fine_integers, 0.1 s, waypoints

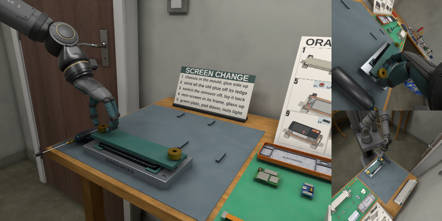R 405 43 59, 0 0 -100, 38 -92 0, 38, tips 13 14 105, 20 65 105, 5 65 105. Base. Camera 240 -469 286, 52 78 -34, 83 -55 2
40531,4251,5924,30780,6157,12,3819,1278,1390,10465,2012,6461,10508,527,6478,10549,0,0,0

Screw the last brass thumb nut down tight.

40567,4198,5446,30816,6010,22,3755,1266,1466,10508,1978,6366,10549,549,6455,10566,-6,-12,0
